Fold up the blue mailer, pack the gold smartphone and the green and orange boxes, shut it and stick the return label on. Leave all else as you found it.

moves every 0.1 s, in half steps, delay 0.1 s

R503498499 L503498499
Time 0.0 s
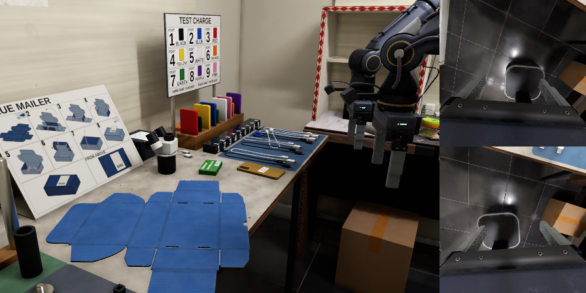C519 R603584507500600500517500598110e663477521 L585571418500600500517500599110e642475379

B503500501
B510501503
B521502505
B532502508
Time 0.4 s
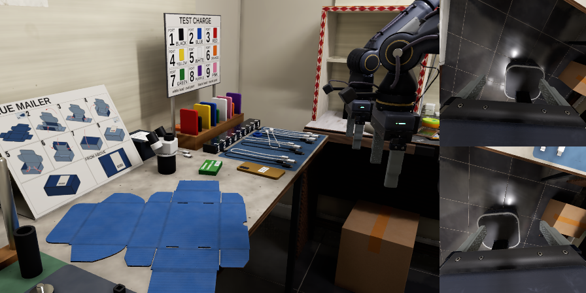C519 R602584507500600500517500599110e661477521 L584571418500600500517500599110e640475379

B542503511
R497502501 L497502501 B549504513
B557504514
B562505516
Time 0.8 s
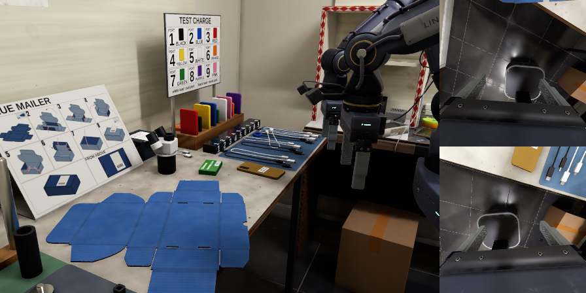C519 R580584505500600500513500599110e642477521 L565571416500600500513500599110e626475379

B566505517
B570506518
B570505518
L503498499 B568505518
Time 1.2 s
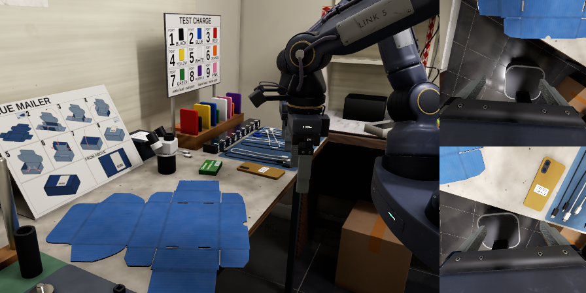C519 R548585502500600500509500600110e610477521 L538572412500600500508500600110e601475378

B567505518
B563505516
B557505514
B548504512
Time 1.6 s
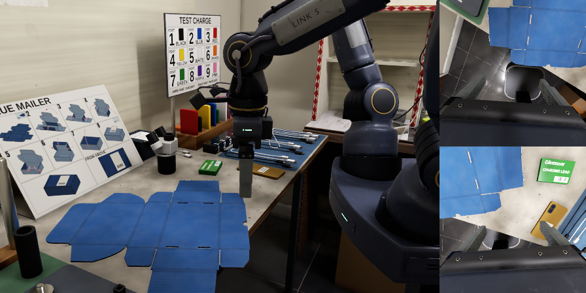C519 R518585497500600500504500600110e579477519 L513572407500600500504500600110e577475376

B540503511
B530502508
B520501505
B510501503
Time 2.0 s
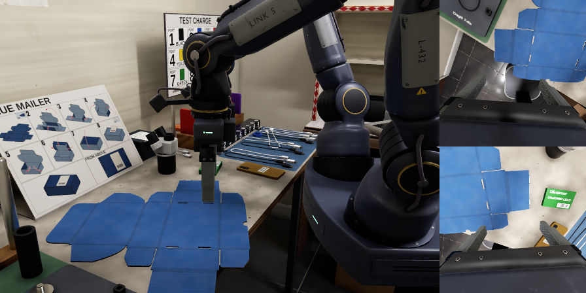C519 R501585494500600500501500600110e559477517 L498571403500600500501500600110e562475374

hold
hold
hold
hold
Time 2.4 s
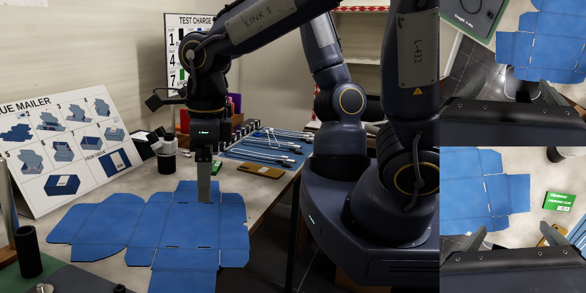C519 R500584493500600500500500600110e556477517 L498571402500600500500500600110e560475373

hold
hold
R515508467507476508490 L495512509509480491490
R527516433515452514480 L486526518518460482480
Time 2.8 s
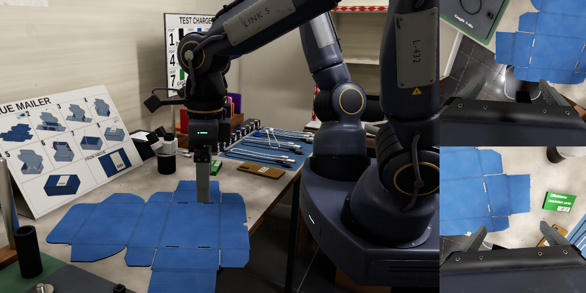C519 R500585493499600500499500600110e556477517 L497572403500600501499499600110e560475373

R534520416520442519500 L483534520520450479500
R532520415520440519470 L482534522520448479470
R534520416518442518500 L483532525522450480500
R531520417518444518485 L481532524522450480474
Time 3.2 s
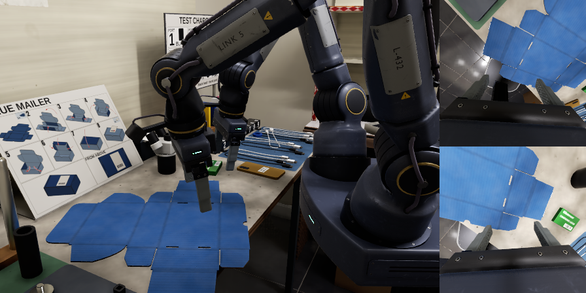C519 R506589475484598511459484590080e555475509 L493579407513598518463488592089e549479375

R532520415518442518500 L481532524522450480500
R533520414518440518490 L481532524522450480490
R532518415518442518500 L479528523522450480500
R532518415518442518490 L478528525522450480490
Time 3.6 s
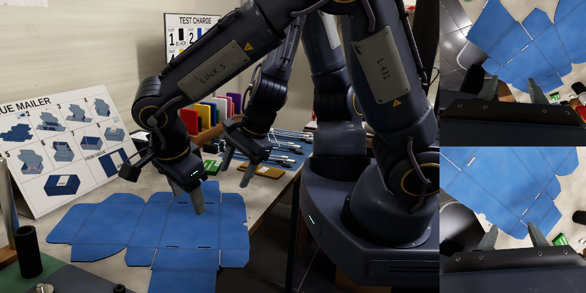C519 R512593460468594513433468566061e553475493 L489585412517592536434484573060e540485374

R531518413518442518500 L477530524522450480500
R531520413518442518491 L477530524522450480490
R529528416516444517500 L477530524522450480500
R527536426514450516500 L477532524520450479491
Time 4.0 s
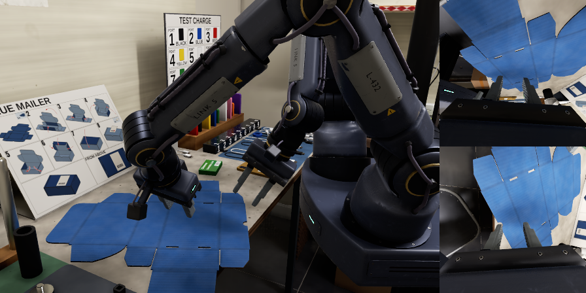C519 R519598439450586507417449523042e554478473 L483592417513581558408488537040e533491371

R515550449510466512500 L475542523519452480500
R505564469505480507500 L476554521518456482500
R495570488501492503500 L486566513513470488500
R494568499500496500497 L496570507507486495500
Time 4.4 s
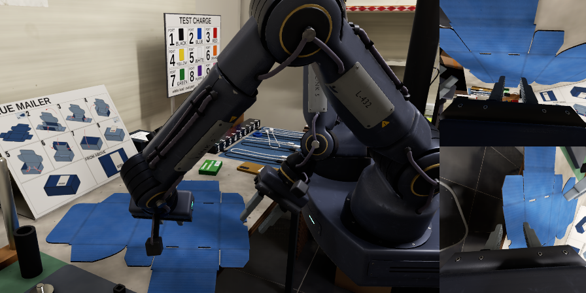C519 R522610429443582501418443501042e555486454 L478602421502571571400499504031e526499367

R496542503498500499497 L501546503
R499514502 L502516501
R501500503500500500500
L501498503
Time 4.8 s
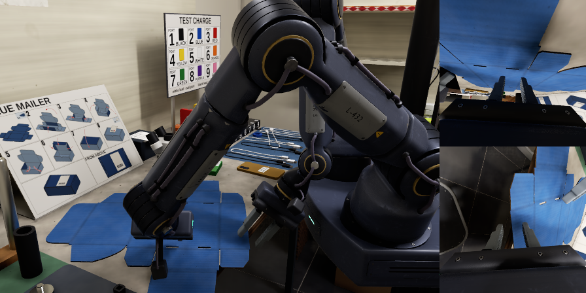C519 R521618429443582500418443501039e552493446 L478611422501569572400500501031e521507365

hold
hold
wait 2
R504498502
R503496504 L504496502
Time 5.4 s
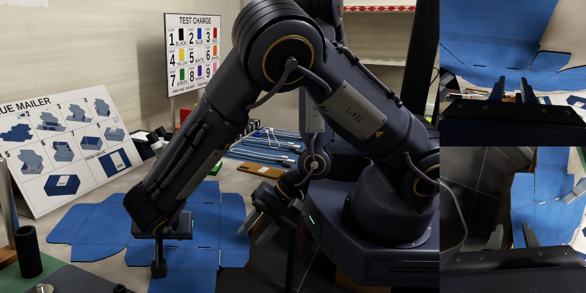C519 R520618429443582500418443500039e552493446 L478611422501569572400500501031e521507365

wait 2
R502500501
hold
L501500503
R499498502 L501508503
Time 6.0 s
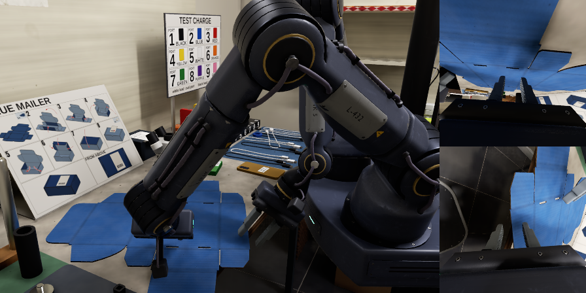C519 R521617429443582500418443500039e552493446 L478610422501569572400500501031e521506365

R495500502 L502518501
R493500501 L502522501
R495500502 L504522502
R496498503 L504522502
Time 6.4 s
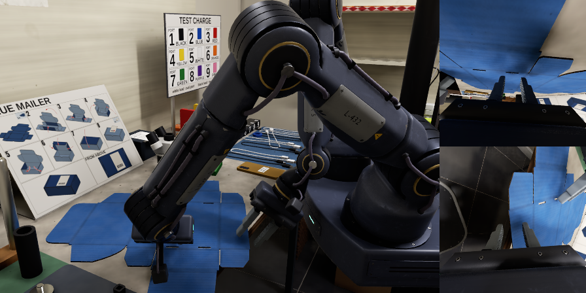C519 R520617429443582500418443500039e551493446 L478613422501569572400500501031e520509364

R495498502 L502522501
R484496501 L503518499
R477494502
R481482502
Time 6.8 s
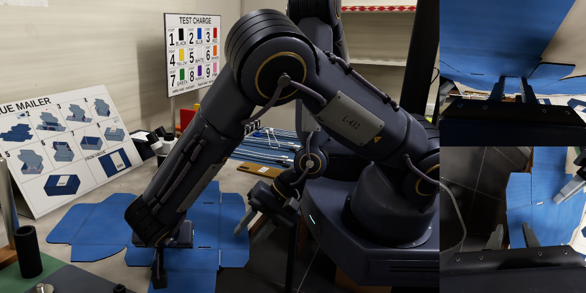C519 R518617429443582500418443500039e550493447 L478616422501568573400499501031e519511364

R490472502 L504518500
R488462501499500497500
R481462502498500490500
R472460502498502481500
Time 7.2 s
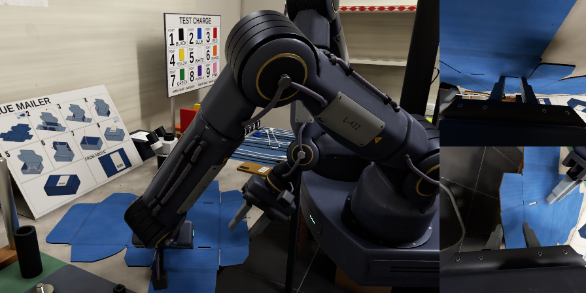C519 R515613429444583500417444500040e550489452 L478616422501568573400500501031e519511364

R464462500499502475500
R458466499499500470500
R451474500499500470500
R448484500499500470500
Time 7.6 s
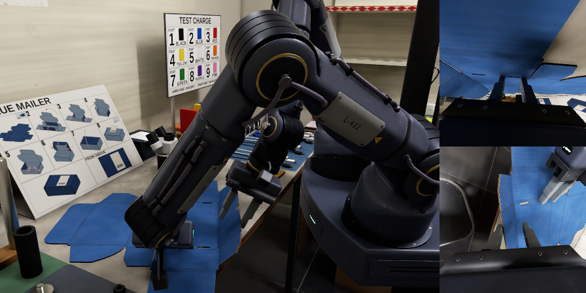C519 R510605429460592501408460501040e543485469 L478616422501568573400500501031e519511363

R448490500498500468500
R450500501499500466500
R450508501499500466500
R452518502498500472500
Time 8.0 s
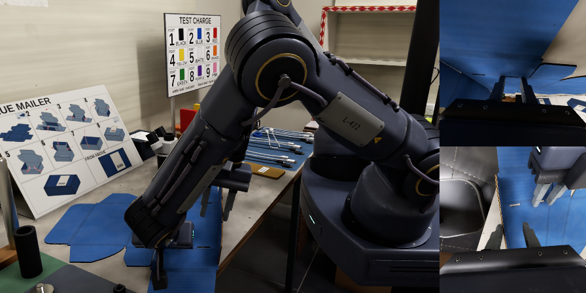C519 R499603429483599501401483500040e529492482 L478616422501568573400500501031e519511363

R454524501498500477500
R461530502498500486500
R468532502
R481522502
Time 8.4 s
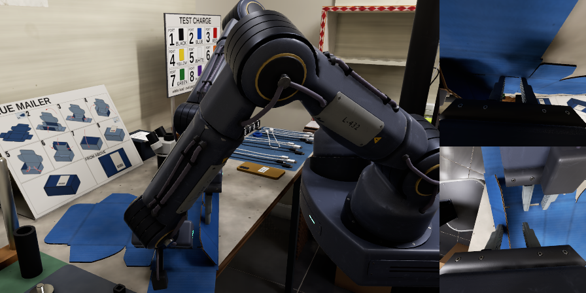C519 R491607429500600500400500500039e518503486 L477616422501568573400500501031e519511363

hold
hold
hold
hold
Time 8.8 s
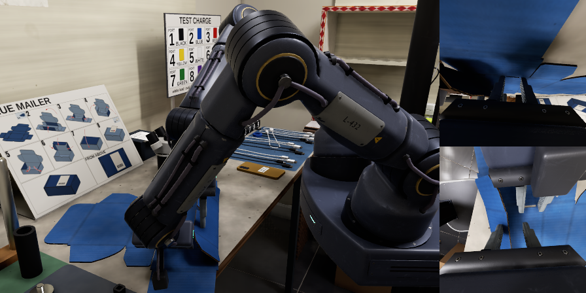C519 R488609429502600499400502500040e517505486 L478616422501568573400500501031e519511363

hold
hold
hold
hold
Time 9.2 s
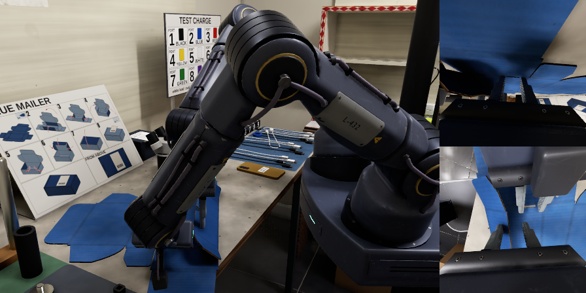C519 R488610429502600499400502500040e517505486 L478616422501568573400500501031e519511363

hold
hold
hold
hold
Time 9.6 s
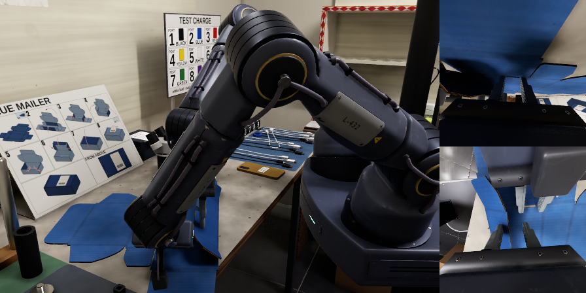C519 R488610429501600499400501500040e517505486 L478616422501568573400500501031e519511363

hold
hold
hold
hold
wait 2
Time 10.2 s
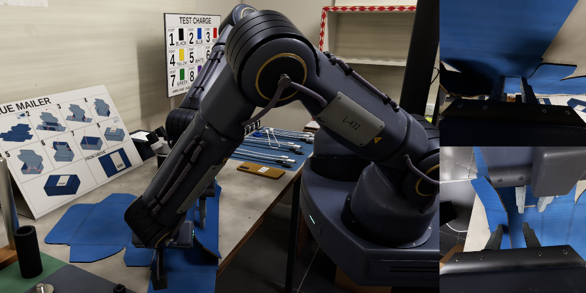C519 R488610429501600499400501500040e517505486 L478616422501568573400500501031e519511363

hold
hold
hold
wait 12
R517488502501502507500
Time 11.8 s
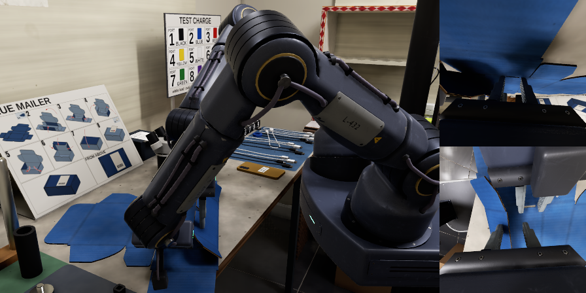C519 R488610429501600499400501500040e517505486 L478616422501568573400500501031e519511363

R535474502501502512500
R550470503501500516500
R553480507501498516500
R552496517501500503500
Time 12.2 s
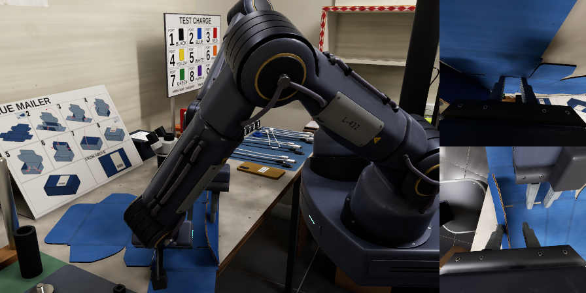C519 R494606430494600500400494501039e522498485 L477616422501568573400500501031e519511363

R546512533500500487500
R535518554499500484500
R520514571500500491500
R512508582500500496500
